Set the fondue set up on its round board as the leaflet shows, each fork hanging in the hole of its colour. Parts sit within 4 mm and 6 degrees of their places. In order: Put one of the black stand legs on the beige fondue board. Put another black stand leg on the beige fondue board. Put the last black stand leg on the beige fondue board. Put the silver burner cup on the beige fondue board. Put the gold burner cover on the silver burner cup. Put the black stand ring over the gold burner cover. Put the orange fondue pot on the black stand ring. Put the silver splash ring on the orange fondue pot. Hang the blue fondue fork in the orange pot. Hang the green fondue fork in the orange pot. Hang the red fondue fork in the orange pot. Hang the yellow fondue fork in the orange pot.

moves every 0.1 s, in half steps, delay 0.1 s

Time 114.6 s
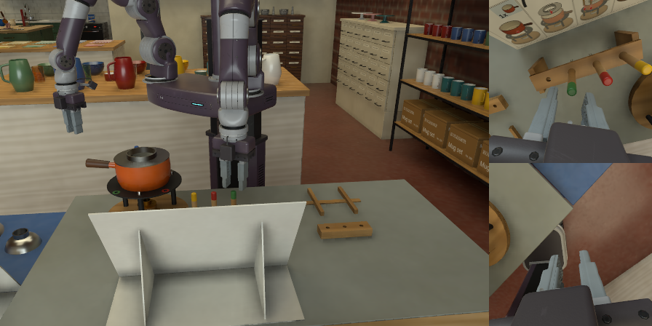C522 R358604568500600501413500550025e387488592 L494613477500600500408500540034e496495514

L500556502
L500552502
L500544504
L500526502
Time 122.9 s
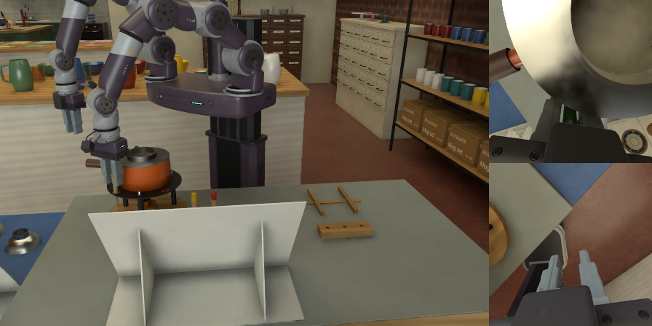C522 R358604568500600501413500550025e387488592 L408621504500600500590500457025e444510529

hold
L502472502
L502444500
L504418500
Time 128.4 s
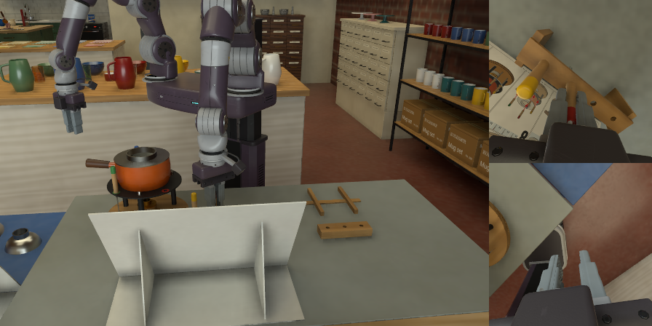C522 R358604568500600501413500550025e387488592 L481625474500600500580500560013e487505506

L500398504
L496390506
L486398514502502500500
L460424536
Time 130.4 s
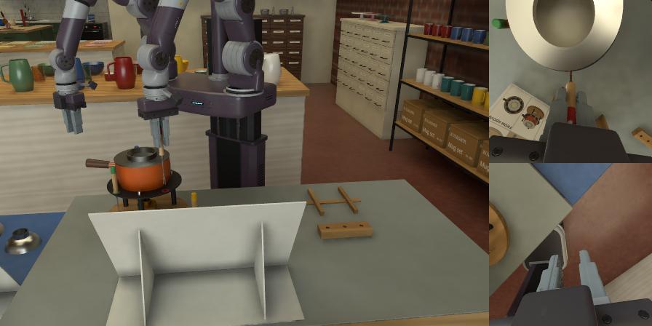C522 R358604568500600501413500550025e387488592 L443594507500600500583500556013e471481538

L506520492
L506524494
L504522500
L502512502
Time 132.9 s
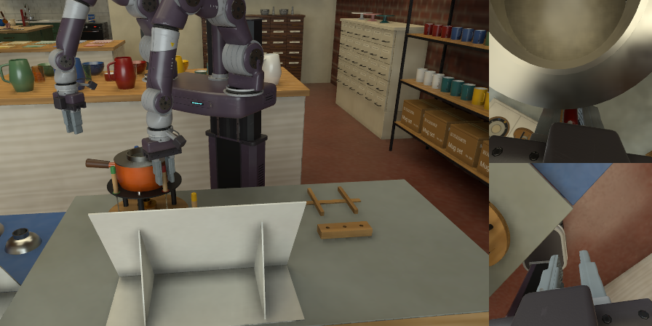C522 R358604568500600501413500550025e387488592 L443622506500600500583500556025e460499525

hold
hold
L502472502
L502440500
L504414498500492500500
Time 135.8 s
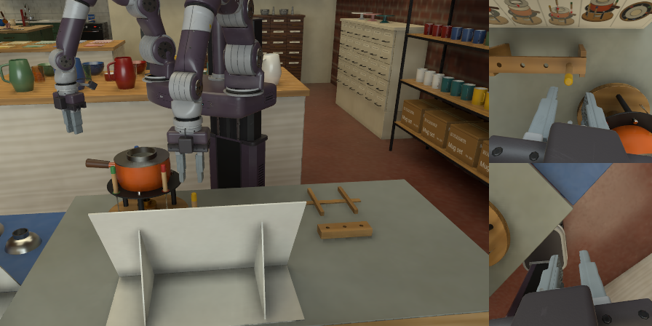C522 R358604568500600501413500550025e387488592 L467607475500600501400500504034e481494515

hold
hold
hold
L500498502500500500500
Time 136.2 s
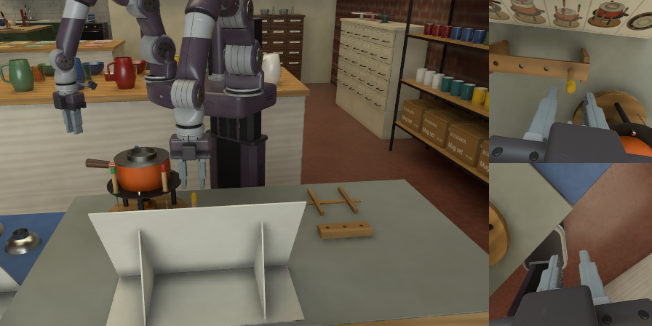C522 R358604568500600501413500550025e387488592 L468610475500600500400500498034e481496513

L500502502
L500520502
L502540502
L502552502
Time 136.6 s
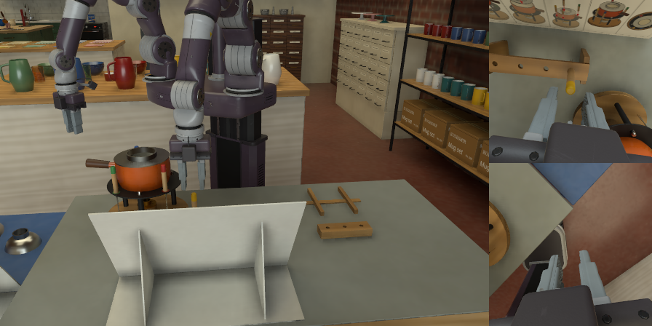C522 R358604568500600501413500550025e387488592 L468612475500600500400500497034e480497513

L502556502
L500552502
L502544502
L502524502
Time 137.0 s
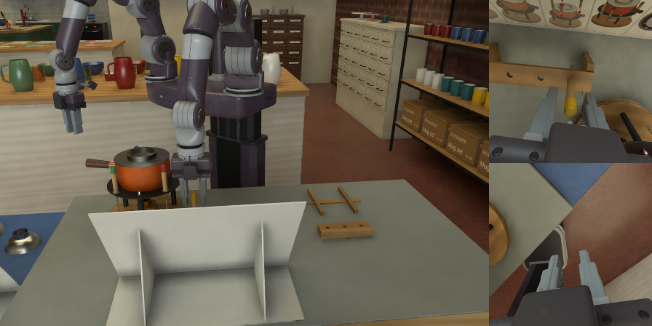C522 R358604568500600501413500550025e387488592 L468624475500600501400500497034e479506508

hold
L500498502
L500498502498500500466
hold
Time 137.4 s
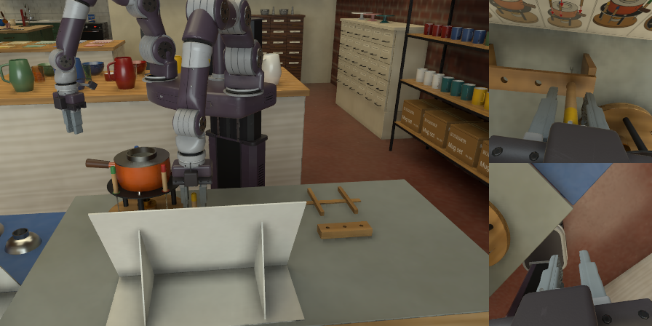C522 R358604568500600501413500550025e387488592 L468627475500600500400500498034e478508506

hold
hold
hold
hold
L502472502
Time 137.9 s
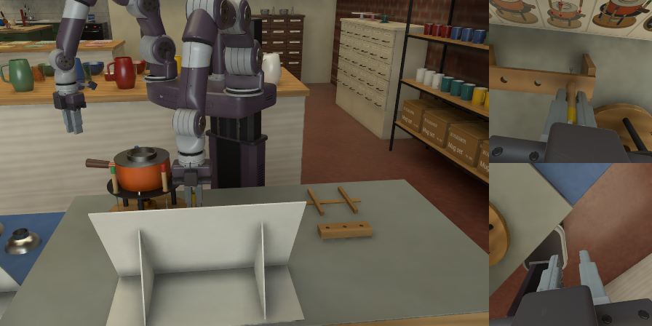C522 R358604568500600501413500550025e387488592 L468627475500600500400500497013e478508507

L500442502
L500414502
L500400502502500500500
L500392504
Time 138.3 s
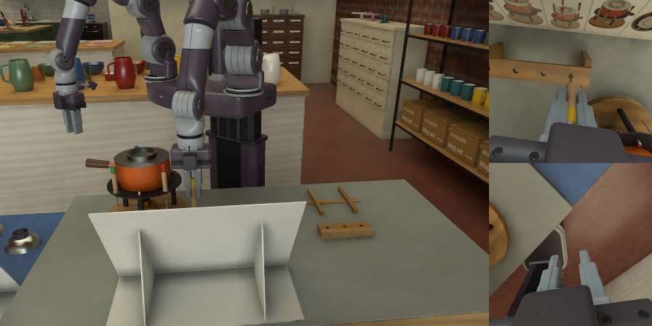C522 R358604568500600501413500550025e387488592 L468614475500600499400500498013e480500511

L496394512
L482406536
L471422562
L463434578502502500500
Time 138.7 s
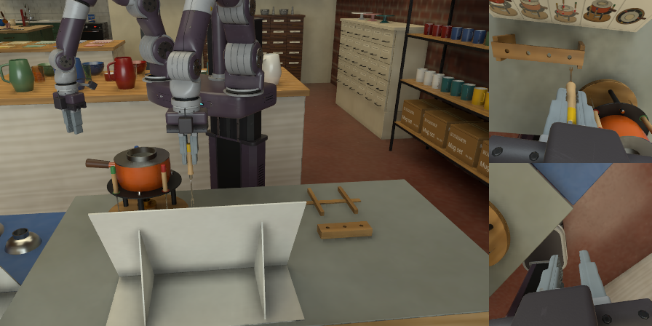C522 R358604568500600501413500550025e387488592 L465593480500600499400500498013e482486523

L459440584
L457444587
L457446587
L457446587502502500500
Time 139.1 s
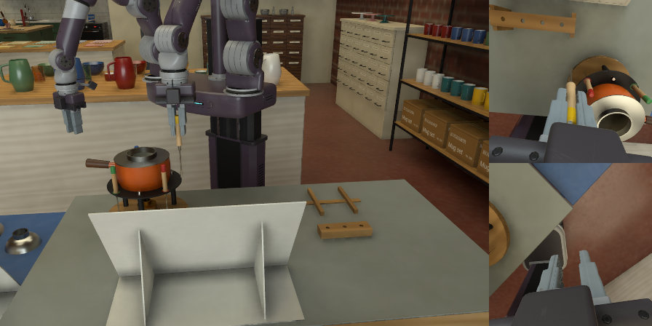C522 R358604568500600501413500550025e387488592 L456581497500600499400500498013e482476539

L459448586
L457454591
L455464593
L453476597502502502500
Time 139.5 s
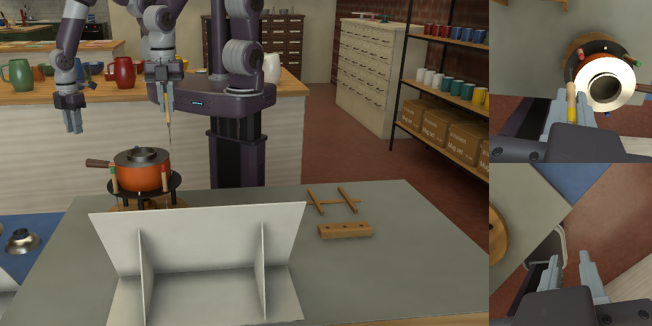C522 R358604568500600501413500550025e387488592 L447571515501600499400501499013e485471553

L453488599
L451496599504502502500
L453506597
L461532582
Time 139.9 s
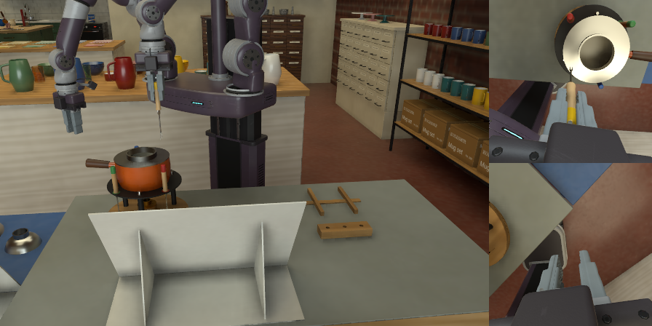C522 R358604568500600501413500550025e387488592 L436569536501600499400501501013e485469560

L471562564502502502500
L482586538
L494596514
L502584502
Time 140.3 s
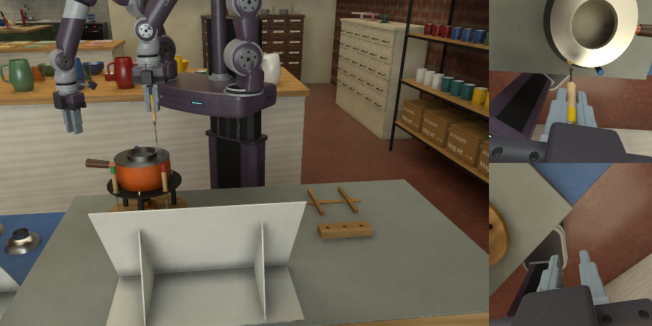C522 R358604568500600501413500550025e387488592 L430583547501600500400501502013e476473561

L504560500
L504532502
hold
hold
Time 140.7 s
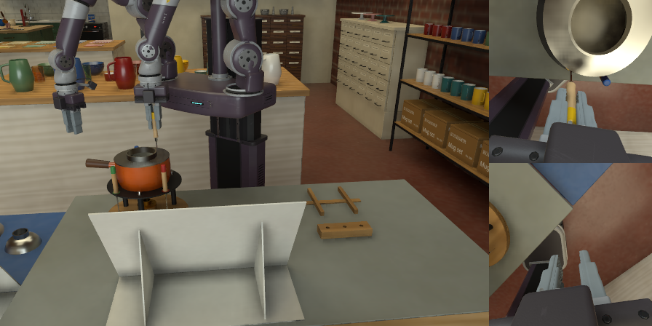C522 R358604568500600501413500550025e387488592 L431594547500600500400500502013e467478558

hold
L502510502
L504520506
L504524506
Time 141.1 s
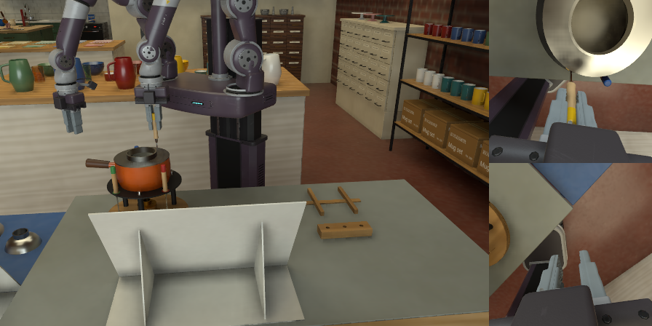C522 R358604568500600501413500550025e387488592 L431596547500600500400500502013e466479558

L504522502
L502512500
hold
hold
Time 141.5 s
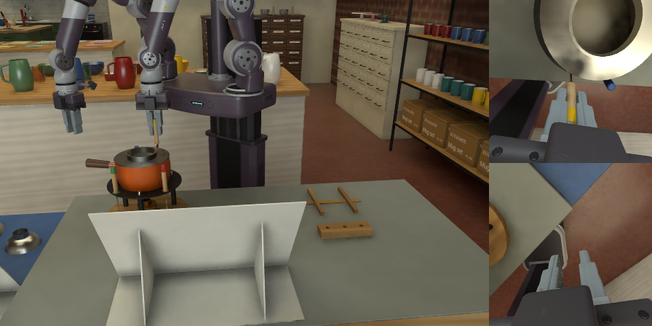C522 R358604568500600501413500550025e387488592 L431600547500600500400500502013e463481557

L504518502
L504540502
L502558500
L502566500
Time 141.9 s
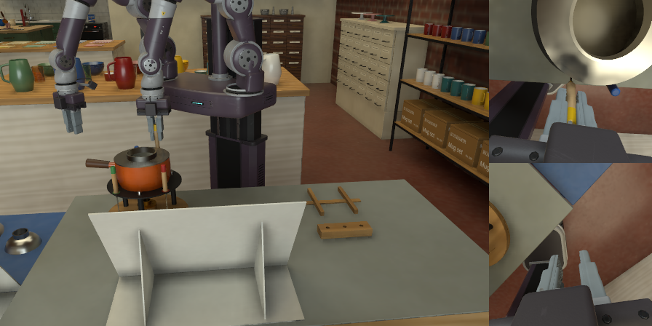C522 R358604568500600501413500550025e387488592 L431605547500600500400500502013e460484556

L502564500
L504556500
L504542500
L504526500500500502512
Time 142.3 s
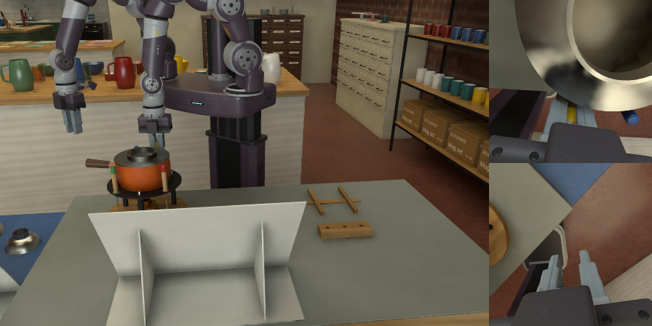C522 R358604568500600501413500550025e387488592 L431619547500600500400500502013e451494554

L504512500
hold
hold
hold
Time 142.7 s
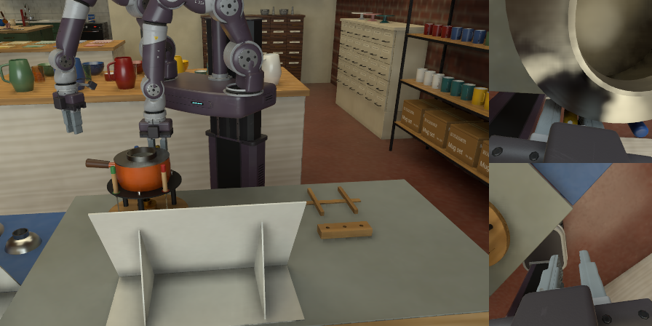C522 R358604568500600501413500550025e387488592 L431621547500600500400500502025e449497553

hold
hold
L502476502
L502448502
L504424500
